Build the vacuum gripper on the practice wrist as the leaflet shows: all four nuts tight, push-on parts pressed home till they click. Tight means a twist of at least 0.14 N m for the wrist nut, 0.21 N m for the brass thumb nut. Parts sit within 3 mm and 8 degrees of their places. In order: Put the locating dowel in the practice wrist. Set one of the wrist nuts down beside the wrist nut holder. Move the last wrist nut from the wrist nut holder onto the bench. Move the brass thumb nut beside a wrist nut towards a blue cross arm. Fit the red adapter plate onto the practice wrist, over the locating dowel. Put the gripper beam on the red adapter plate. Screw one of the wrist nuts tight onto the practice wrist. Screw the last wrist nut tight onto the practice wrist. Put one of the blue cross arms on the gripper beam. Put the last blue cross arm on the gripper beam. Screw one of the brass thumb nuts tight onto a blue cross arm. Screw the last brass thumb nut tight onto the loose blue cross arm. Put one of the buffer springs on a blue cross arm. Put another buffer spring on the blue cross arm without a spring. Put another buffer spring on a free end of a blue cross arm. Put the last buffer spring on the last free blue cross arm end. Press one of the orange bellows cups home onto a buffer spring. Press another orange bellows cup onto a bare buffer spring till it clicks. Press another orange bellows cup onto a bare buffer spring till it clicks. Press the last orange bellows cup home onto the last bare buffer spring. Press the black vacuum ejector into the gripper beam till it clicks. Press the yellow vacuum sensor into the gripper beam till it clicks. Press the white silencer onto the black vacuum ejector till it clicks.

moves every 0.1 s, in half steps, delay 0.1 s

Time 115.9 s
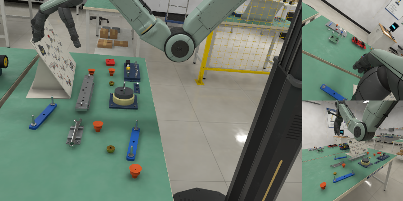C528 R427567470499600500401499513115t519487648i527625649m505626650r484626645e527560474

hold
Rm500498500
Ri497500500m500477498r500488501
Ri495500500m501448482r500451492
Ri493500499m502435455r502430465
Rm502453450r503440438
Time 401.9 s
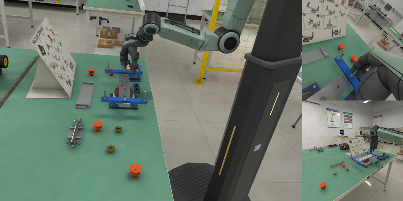C528 R485615549499600499446500584081t519508649i530608650m508608650r487548580e588570545

R515486405500444500500t500510500i500489500m500489500
R511486405498446501500t500509500i500489500m500489500
R507488403498446501500t500508500i500489500m500489500
R500488402498444501500t501500500i500499500m500499500
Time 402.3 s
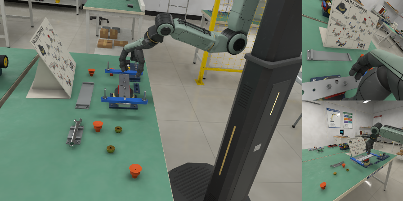C528 R488612528499600500416499555055t519520649i530595650m508594650r487548580e596571546

R492492402498444501500t501509498i500495499m500496499r500501497
R488494402498446501500t500499500i500498500m500498500r500501500
R485502404498446501500t500501500i500499500m500499500
R480510405498444501500t500508499i500495500m500495499r500500499
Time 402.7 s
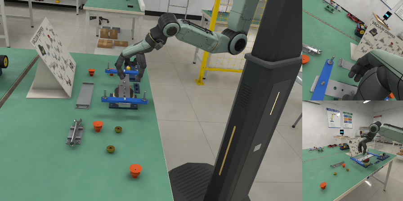C528 R487609504498600500401498510043t520526648i530588650m508588649r487549579e593570544

R478520408498444501500t499500500i500499500m500499500r500499500
R475534415497446502500t500505500i500497500m500497500
R475550424497446502500t500495501i500501500m500501501
R478564436497444502500r500500501
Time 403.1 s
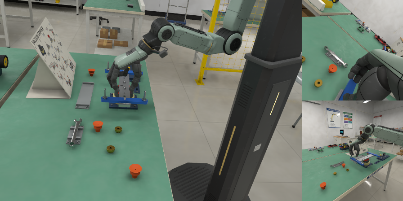C528 R483614487498600500404498474038t519529648i530586650m508586649r487548579e587570540

R483574452497448502500
R489578469497452502500
R492570484497458502500
R496554493496470500500
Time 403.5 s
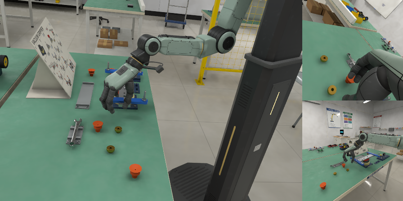C528 R480630475498600499422498438042t520526649i530586650m508586650r487548580e579568537

R498534497496482500500
hold
hold
hold
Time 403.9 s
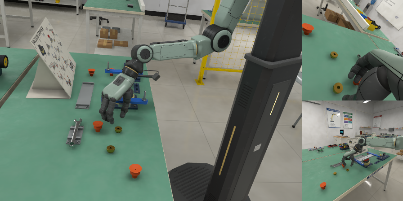C528 R479638474497600497433496426042t520526649i530586650m508586650r487548580e575567536

R501500502500500500500
R502504499
R508516490
R516526484
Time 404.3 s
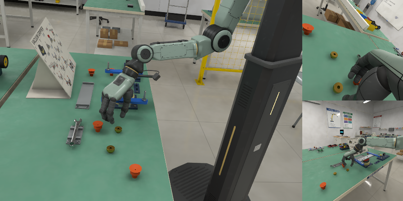C528 R480639474497600497432496426042t520526649i530586650m508586650r487548580e575567536

R517532485
R513532490
R506528494
R502524499
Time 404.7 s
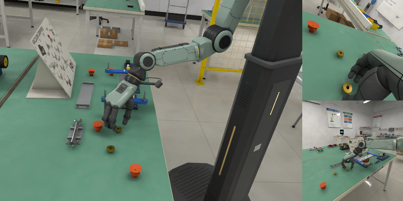C528 R483645471497600497433496426042t520526649i530586650m508586650r487548580e575567535

R500516500
hold
hold
hold
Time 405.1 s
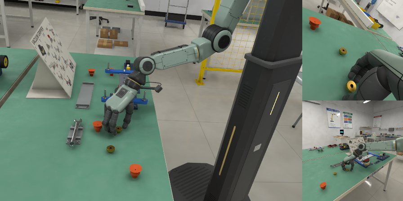C528 R483648471497600497433496426042t520526649i530586650m508586650r487548580e574567535

Rt500502500i500499500m500498500
Rt500506500i500496500m500495500
hold
Rt500505500i500496500m500495500
Rt500504500i500496500m500495500
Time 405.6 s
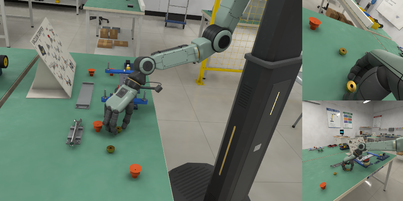C528 R483648471497600497433496426033t520531649i530583650m508582650r487548580e574567535

Rt500504500i500496500m500495500
Rt500504500i500496500m500495500
Rt500504500i500496500m500495500
Rt499500500i500496500m500499500
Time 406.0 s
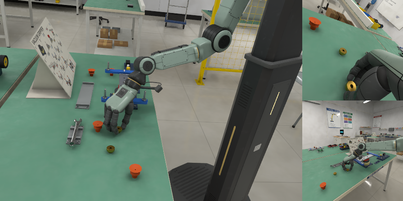C528 R483648471497600497433496426023t520535649i530577650m508576650r487548580e574567535

Ri500496500m500501499
Rt500502499i500501500m500498499
R501500502t501510497i500499499m500494498r500500498
Rt502516496i499496498m499492498r500500496
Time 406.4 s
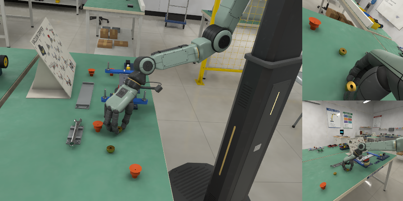C528 R483648471497600497433496426023t519535649i531576650m508576650r487548580e574567535

Ri499494498
R500498500r500500496
R500492500t500513497m500492497r500500497
R500486500r500500497
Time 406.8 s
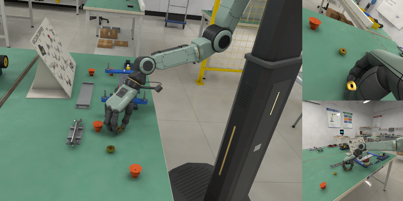C528 R483648471497600497433496426020t520537648i530576649m508575650r487548574e575567535

R500490500r500501497
R500496500
Rt501515495i499493498m500491496r500501497
Rt501517495i499492498m500490496r500501497
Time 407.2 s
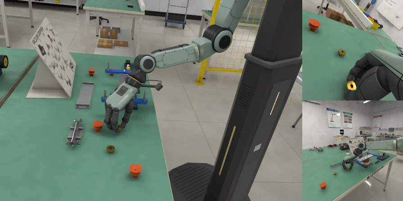C528 R483646471497600497433496426020t520537649i530576649m508575650r487549571e575567535

R500496500500496500500t501518494r500501497
R500484500500484500500r500501498
R501470502500472500500r500502498
R499466503500466500500
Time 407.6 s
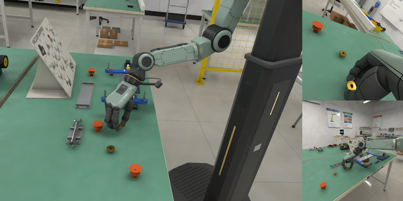C528 R483644471497600497439496421019t520537648i531576649m508575650r487550568e574567535

R500466504500464500500
R499464505500464500500
R500464507499466498500
R501466509499466498500
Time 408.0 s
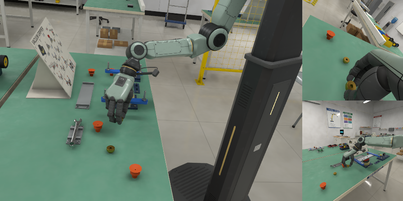C528 R483636472498600497462496407019t520537648i531576649m509575650r487552567e570566535

R500466512500464500500
R502466515500464500500
R500468516499464498500
R500470519501464497500
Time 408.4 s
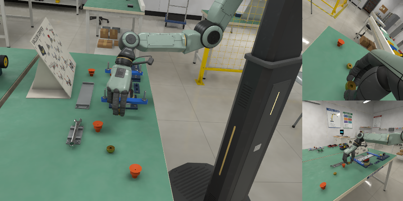C528 R483629475498600496489495401019t520537648i531576649m509575650r487552567e564563535

R501470521501464497500
R502472522501466497500
R501476525502466499500
R502476527500464500500
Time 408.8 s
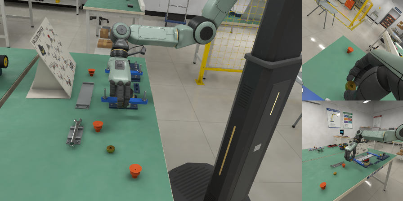C528 R483623479500600496516496401019t520537648i531576649m509575650r487552567e556560535

R503478528501464497500
R501480529501464497500m499489496
R502482531502466499500
R503484533502466499500
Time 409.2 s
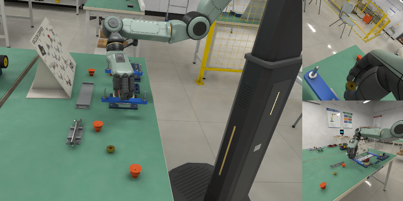C528 R484618486501600496542496409019t520537648i531576649m508575650r487552567e549556535

R502486531502464499500
R503494533502464499500
R502502531500466500500
R502512522502468499500
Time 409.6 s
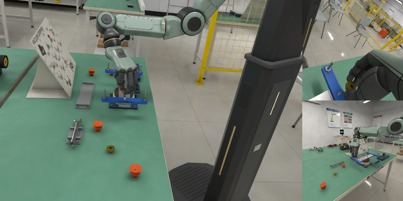C528 R485616494502600496567496426019t520537648i531576649m508575650r487552567e542552534

R501518513502472499500
R501514506502484499500
hold
hold
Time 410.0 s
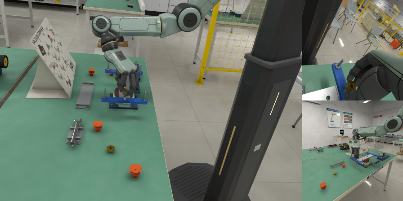C528 R485619496503600497577496436019t520537648i531576649m508575650r487552567e538548533

R502498499500500500500
hold
hold
R497508499
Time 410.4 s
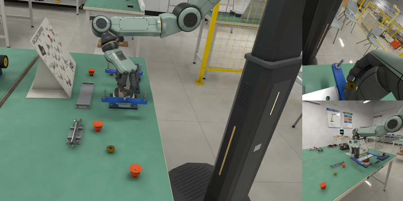C528 R485619495503600497577496436019t520537648i531576649m508575650r487552567e538548533

R496516498
R499516498
R502514499
Rt500517495m500489495
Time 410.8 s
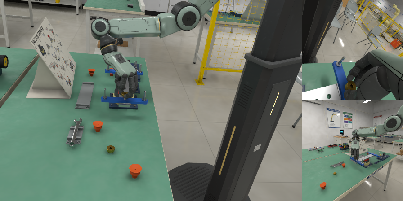C528 R484622495503600497577496436019t520537648i531576649m508575650r487552567e537547532

hold
R500500500
hold
R500500500500504500500
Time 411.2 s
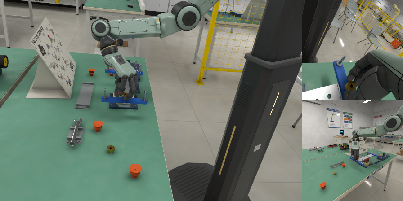C528 R485623495503600497577496436019t520537648i531575649m509575650r487552567e537547532

R500500500501526502500
R501502502501550502500
R502502503500560500500
R501500502498562501500
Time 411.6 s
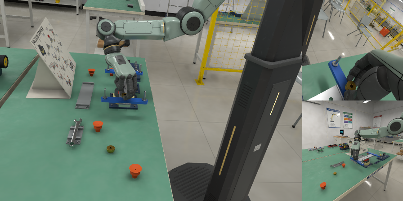C528 R485623495502600497552497415019t520537648i531575649m509575650r487552567e546555537

R501500502498562501500
R501500502500562500500
R502500499500562500500
R502500499500562500500
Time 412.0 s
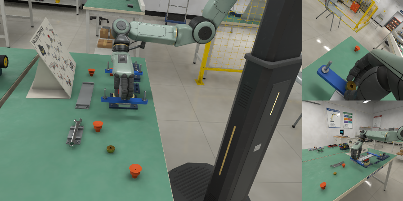C528 R485623495501600497513497401019t519537648i531575649m509575650r487552567e558561541

R503500501500562500500
R502500499501562502500
R502502499501562502500
R502502499501562502500
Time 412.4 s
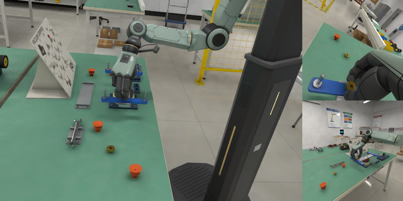C528 R485623495499600497465497406019t519537648i531575649m509575650r487552567e574567543

R502502499500560500500
R502502499500558500500
R502502499501556502500t503518495m499488495
R502502499501554502500
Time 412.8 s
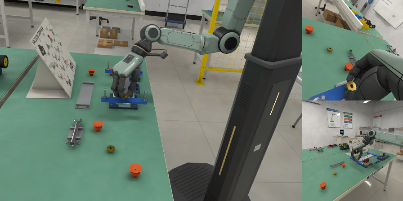C528 R485623495497600498423496436019t519537648i531575649m509575649r487552567e589570544

R502502499500552500500
R502502499500550500500
R502502499502550499500
R502504499502550499500
